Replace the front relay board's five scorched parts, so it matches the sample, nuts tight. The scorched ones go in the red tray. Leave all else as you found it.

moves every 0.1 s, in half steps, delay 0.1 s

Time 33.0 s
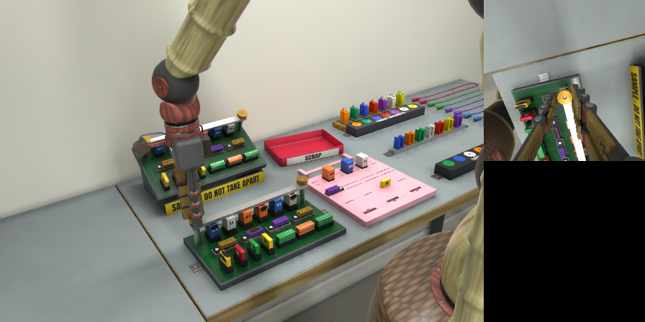C527 R469622434500600500464500593024e533480393

R502496501499388502500
R502496501499384502500
R502496501499384502500
R500496500500384500500
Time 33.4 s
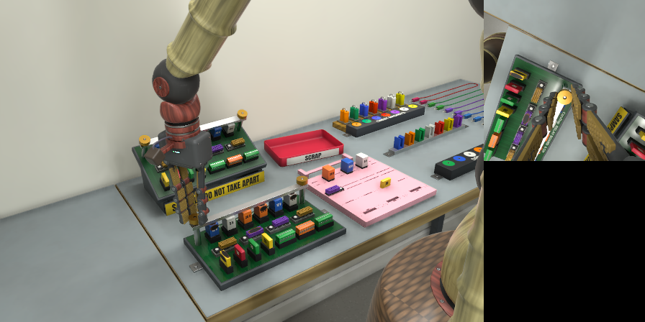C527 R470622434500600500410500544024e533480393

R500496500500384500500
R500496500499384502500
R501496498499384502500
R501496498500384500500
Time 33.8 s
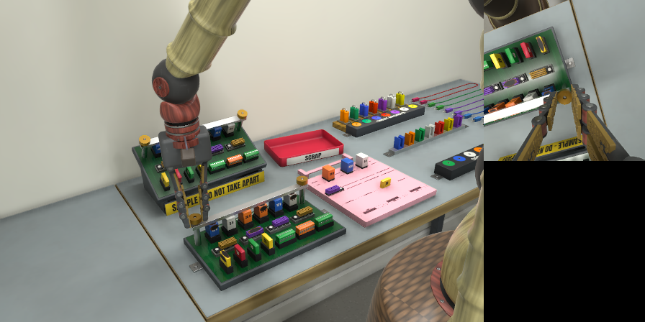C527 R469622434500600500406500466024e533480393

R503496500500384500500
R503496500497384500500
R503496500497384500500
R503496500498386499500
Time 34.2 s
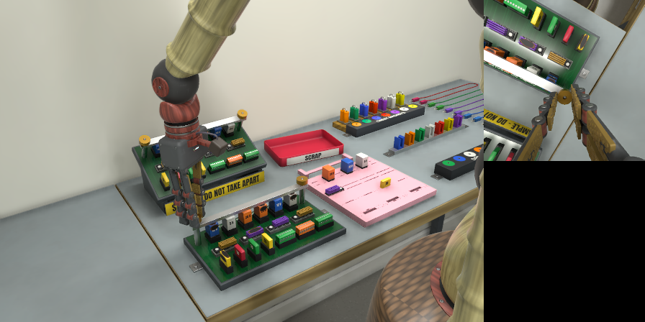C527 R469622434500600500459500409024e533480393

R503496500499386502500
R504496498499386502500
R503496500500384500500
R503496500498384499500
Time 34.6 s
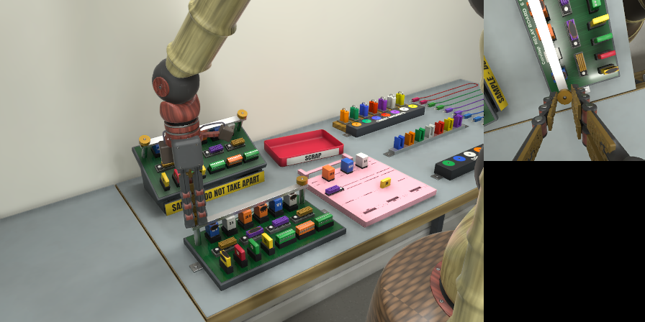C527 R469622434500600500536500407024e533480393

R504496501498386499500
R504494501498386499500
R504494501500386500500
R504494501500384500500
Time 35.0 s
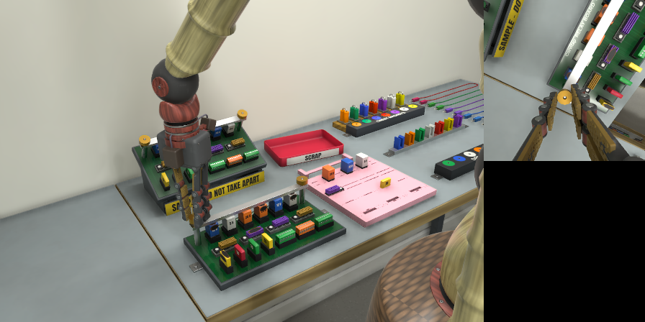C527 R469622434500600500592500460024e533480393

R504492501500384500500
R504492501500384500500
R504490501500386500500
R503490502500398500500
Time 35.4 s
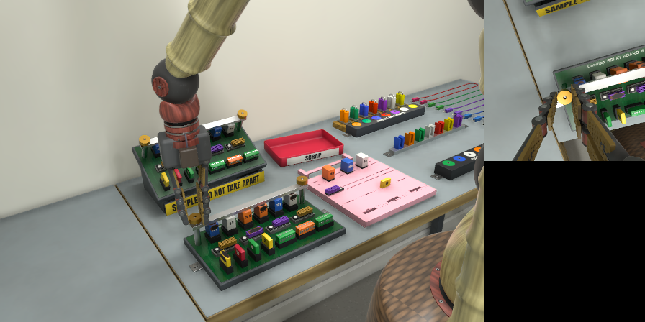C527 R469622434500600500593500538024e533480393

R503490502500438500500
hold
hold
R503496500500500500500
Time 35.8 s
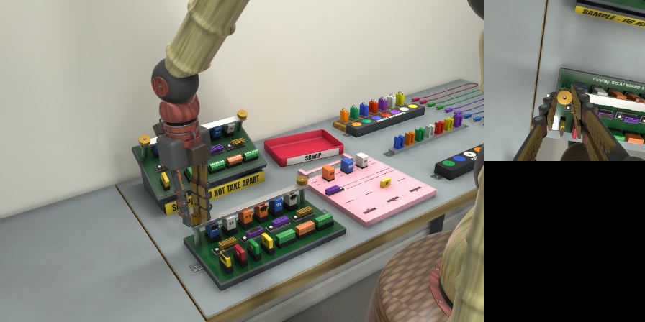C527 R469622434500600500572500569024e533480393

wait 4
R503496500500500500500
hold
hold
hold
R503496500500500500514
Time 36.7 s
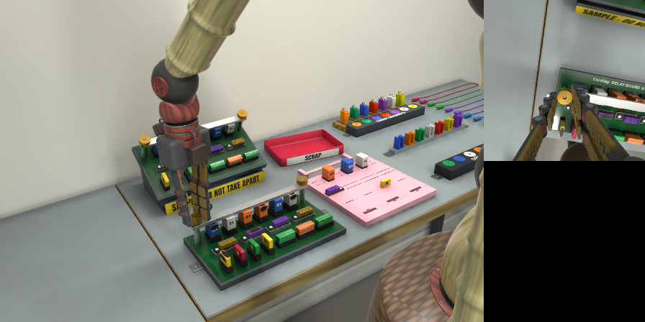C527 R469622434500600500572500569024e533480393

hold
hold
hold
hold
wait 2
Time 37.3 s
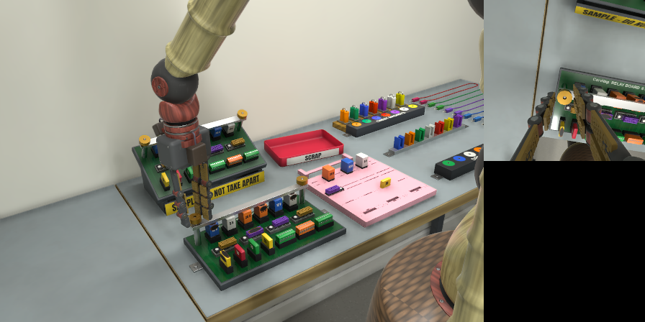C527 R469622434500600500572500569037e533480393

hold
R503496500500516500500
R503494500502558501500
R503492502502594501500
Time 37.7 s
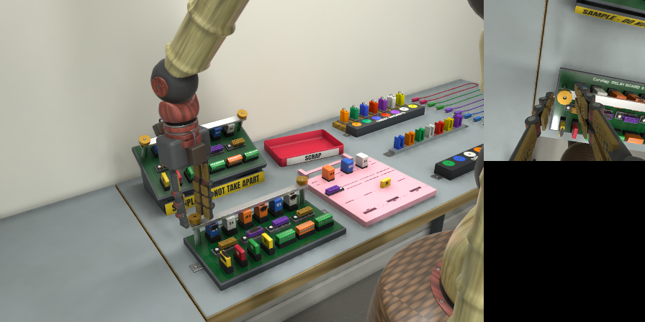C527 R469622434500600500572500569038e533480393

R504492501502610501500
R503494500500614500500
R503496500500614500500
R503498500500614500500
